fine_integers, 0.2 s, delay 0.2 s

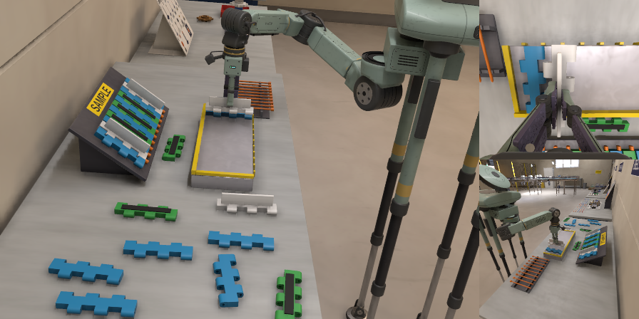R 668 67 117, 1 0 -100, -17 99 0, 5. Base. Camera 372 1665 769, 14 -87 -47, -98 -19 7
66777,6740,11714,-2700,31229,0,535,0,0,0

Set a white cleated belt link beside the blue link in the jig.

66676,6886,10192,-2776,31236,74,0,1,1,0
